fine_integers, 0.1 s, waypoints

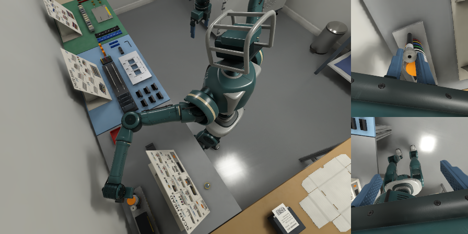R 324 -138 1352, 0 0 -100, 0 -100 0, 110. L 98 735 1028, 0 0 -100, -81 -59 0, 24. Base. Camera -155 575 2004, 32 -31 -90, -76 -65 -5
32365,-13839,135184,-31404,6,-12,11000,9811,73464,102829,-28022,14195,-24,2421,0,0,0

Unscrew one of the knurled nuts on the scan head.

32367,-13857,135169,-31401,7,-7,11000,9917,73323,102807,-31411,-395,-87,1923,19,6,-5
